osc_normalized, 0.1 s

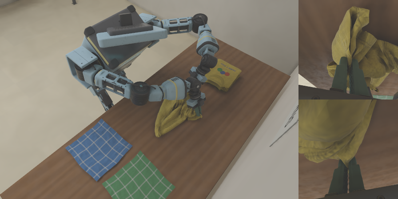R 641 103 822, 46 -4 -89, 12 99 1, 5. L 493 187 875, -17 -44 -88, 92 -39 2, 6. Base. Camera 879 -669 1903, -39 47 -79, 74 67 4

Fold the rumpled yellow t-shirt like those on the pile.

[-0.004, -0.043, 0.041, 0.003, 0.012, -0.062, 0.88, 0.008, 0.007, 0.041, 0.033, -0.016, -0.102, 0.87, 0.000, 0.000, 0.000]
